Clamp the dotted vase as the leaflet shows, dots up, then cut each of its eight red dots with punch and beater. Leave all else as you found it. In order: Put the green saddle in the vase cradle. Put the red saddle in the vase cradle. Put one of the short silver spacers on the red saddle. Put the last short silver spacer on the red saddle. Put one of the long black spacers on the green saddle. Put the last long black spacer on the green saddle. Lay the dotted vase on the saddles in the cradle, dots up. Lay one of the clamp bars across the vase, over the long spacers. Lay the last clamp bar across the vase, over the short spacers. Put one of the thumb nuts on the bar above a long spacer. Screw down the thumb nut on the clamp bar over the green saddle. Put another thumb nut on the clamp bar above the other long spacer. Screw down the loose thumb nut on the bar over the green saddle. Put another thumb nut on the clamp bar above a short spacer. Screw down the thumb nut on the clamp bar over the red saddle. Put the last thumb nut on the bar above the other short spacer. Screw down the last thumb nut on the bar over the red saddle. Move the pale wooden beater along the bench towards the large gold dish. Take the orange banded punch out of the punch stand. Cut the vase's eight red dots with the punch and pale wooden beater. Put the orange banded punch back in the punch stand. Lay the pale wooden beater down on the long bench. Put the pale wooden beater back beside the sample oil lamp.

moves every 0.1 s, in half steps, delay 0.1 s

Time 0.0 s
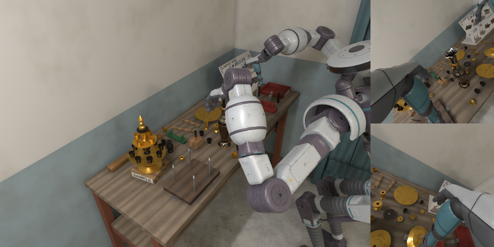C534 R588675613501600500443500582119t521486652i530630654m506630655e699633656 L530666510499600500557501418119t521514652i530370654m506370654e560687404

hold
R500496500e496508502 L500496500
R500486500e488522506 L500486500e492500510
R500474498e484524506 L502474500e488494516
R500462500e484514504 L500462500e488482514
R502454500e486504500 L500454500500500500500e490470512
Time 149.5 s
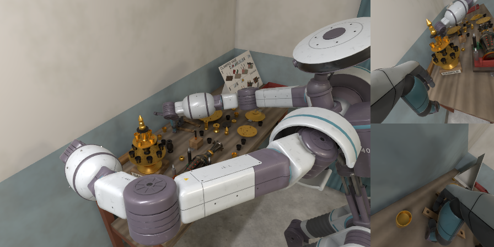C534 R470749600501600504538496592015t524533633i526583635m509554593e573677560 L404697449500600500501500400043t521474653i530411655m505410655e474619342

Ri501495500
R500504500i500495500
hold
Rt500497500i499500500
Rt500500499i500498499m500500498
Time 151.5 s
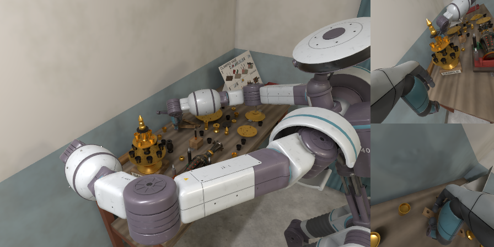C534 R471741595501600503513497599005t524539633i527574635m509555579e582676568 L404697449500600500501500400043t521474653i530411655m505410655e474619342

R507468456498462500500e543486533
R509468456498462500500e543488531
R511468454498462500500e541486529
R511468450496462500500
R513468448496462500500
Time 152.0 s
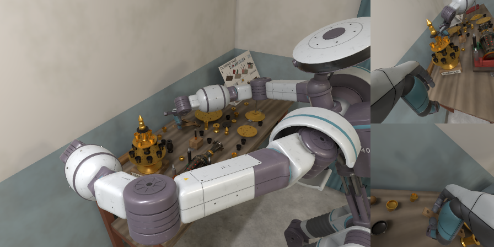C534 R473733583499600503478497597005t524539633i527574635m509556578e593672577 L404697449500600500501500400043t521474653i530411655m505410655e474619342

R513470448498462500500
R515470448498462500500
R517470446498462500500e532482521
R517470444496462500500
R517470444496462500500
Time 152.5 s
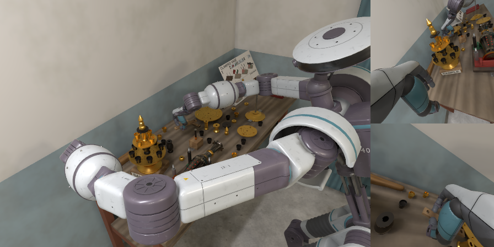C534 R477725568499600502445498584005t524539633i527574635m509556578e603669583 L404697449500600500501500400043t521474653i530411655m505410655e474619342

R519470444498460500500
R521472444498460500500
R521474444498462500500e526482515
R521476442496462500500
R521476442496462500500
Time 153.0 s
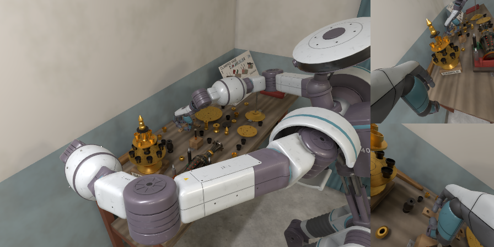C534 R483717553498600500419498559005t524539633i527574635m509556578e610665587 L404697449500600500501500400043t521474653i530411655m505410655e474619342

R523476441498462500500
R525476439498462500500
R525478439498462500500e518484510
R525480441498462500500e516482508
R525480439498462502500e516486508
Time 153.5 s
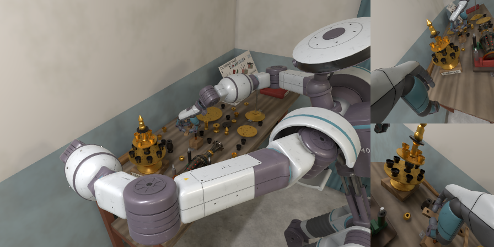C534 R489711537498600499404498527005t524539633i527574635m509556578e616662590 L404697449500600500501500400043t521474653i530411655m505410655e474619342

R525482439498462502500
R527486439498462500500
R525484437498462500500
R525486437498462500500
R525486437498460500500
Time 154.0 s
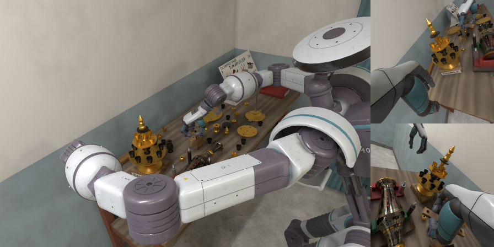C534 R497707520497600498400497492005t524539633i527574635m509556578e619659591 L404697449500600500501500400043t521474653i530411655m505410655e474619342

R525488439498460500500e494484502
R525490439500462500500
R523492439500462500500
R523492439498462500500
R521494444500462500500
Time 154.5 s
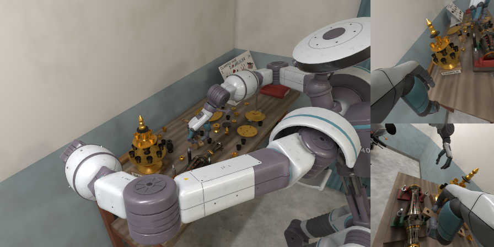C534 R503704504497600498409497458005t524539633i527574635m509556578e617656591 L404697449500600500501500400043t521474653i530411655m505410655e474619342

R519496446500462500500
R515498448500462500500
R513500456500464500500e474494493
R509502468500466500500
R506508480500472500500
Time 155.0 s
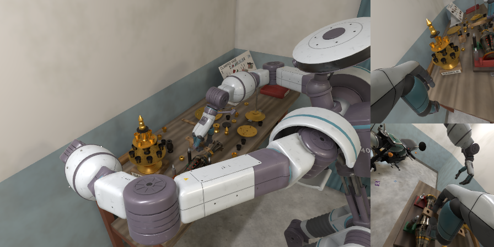C534 R508703491497600498429497430005t524539633i527574635m509556578e611656589 L404697449500600500501500400043t521474653i530411655m505410655e474619342

R502516490500484498500
R500516498500492498500
hold
hold
hold
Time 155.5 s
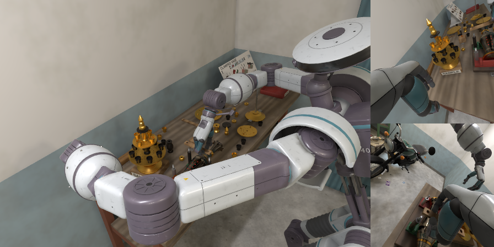C534 R509706489498600497438497422005t524539633i527574635m509556578e608657588 L404697449500600500501500400043t521474653i530411655m505410655e474619342

R502512500500502500500
R506526500
R506530500500502500500
R504522502500502502500
R502518502
R502516500
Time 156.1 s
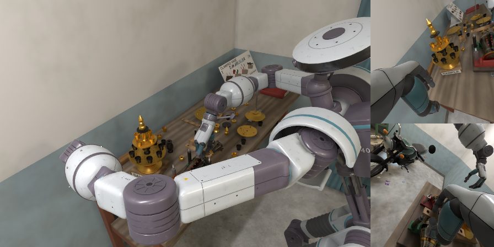C534 R510711489498600497437497423005t524539633i527574635m509556578e610660588 L404697449500600500501500400043t521474653i530411655m505410655e474619342

R500514500
R500510500
R500506500
hold
hold
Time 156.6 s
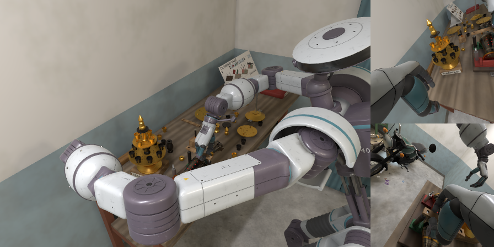C534 R510714489498600497437497423005t524539633i527574635m509556578e610662588 L404697449500600500501500400043t521474653i530411655m505410655e474619342

R500500500
R500504500
R500510500
R500512500
R500510500e500498500
R500508500
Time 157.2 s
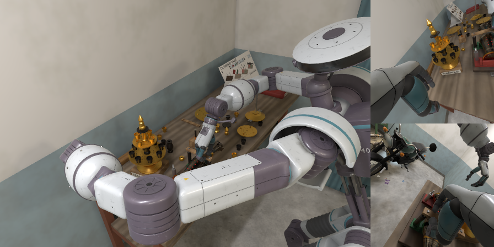C534 R510716489498600497436497423005t524539633i527574635m509556578e611663588 L404697449500600500501500400043t521474653i530411655m505410655e474619342

R500508500
R500510500
R500510500
R500510500
R500510500t501507498i501492496
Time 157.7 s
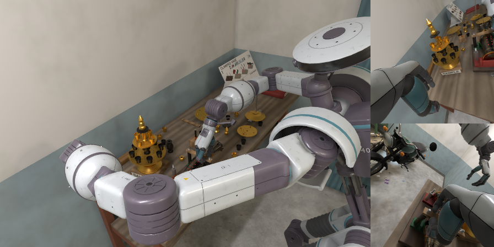C534 R510719489498600497436496423005t524539633i527574635m509556578e611663587 L404697449500600500501500400043t521474653i530411655m505410655e474618342

R500506500
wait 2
Rt501504499i501496498
Rt500501500i500499500
Rt500499500i500501500
hold
Rt500499500i500501500
Rt500499500i500501500
Rt500495500i499505500
Rt500494500i499508499m500499506
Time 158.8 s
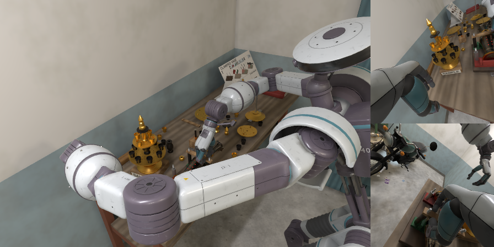C534 R510720489498600497436496423009t524537633i526576635m509556578e611664587 L404697449500600500501500400043t521474653i530411655m505410655e474618342

Rt500496500i499506500m500500507
Rt501500500i500502500m500500507
R500488500t500502500m500500508
R500464500m500500507
R500448504500506500500t500500501i500501500m500499506
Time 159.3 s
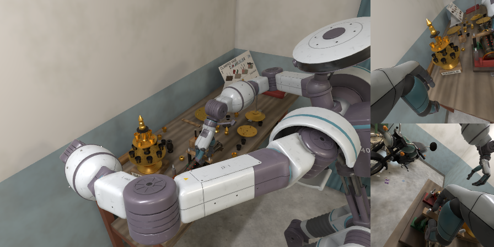C534 R510719489498600497436496423015t524533633i526582635m509555587e611664587 L404697449500600500501500400043t521474653i530411655m505410655e474619342

R500456510500518500500
R500472522500530500500e518480510
R499484532500536500500
R497488542500538500500t500500499
R497494548500538500500
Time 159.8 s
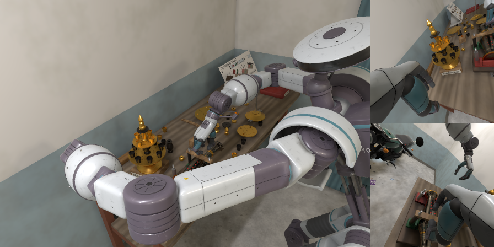C534 R509709494497600498421497439015t524533634i526583635m509554593e614658590 L404697449500600500501500400043t521474653i530411655m505410655e474618342

R497494550500538500500
R495496554500538500500
R493496554500538500500
R493498558502538500500e522498506
R493498558502538500500e520496506
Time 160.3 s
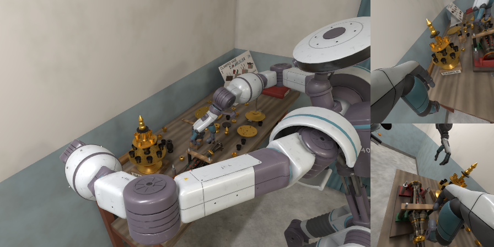C534 R508708509497600499404497471015t524533633i526583635m509554593e622660592 L404697449500600500501500400043t521474653i530411655m505410655e474618342

R491498560502538502500
R491500562502540502500
R491502562502540500500
R491504562500538500500
R489504564502538500500
